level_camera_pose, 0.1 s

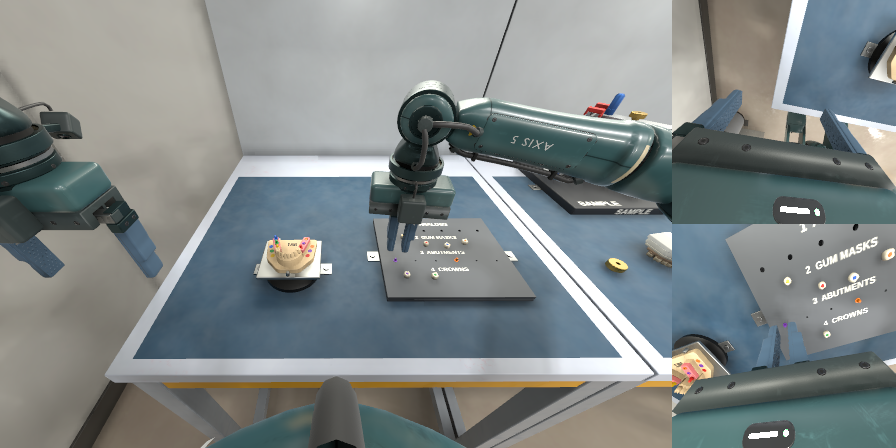R 105 301 309, 0 100 -1, 99 0 -13, 13. L -276 227 197, 0 100 0, 100 0 0, 110. Base. Head 0 40. Camera 351, 0 64 77, 100 0 0
R526575327500600499599500487013 L431557299500600500600500500110 B500500500 E500500

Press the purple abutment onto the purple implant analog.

R526577327500600499599500487013
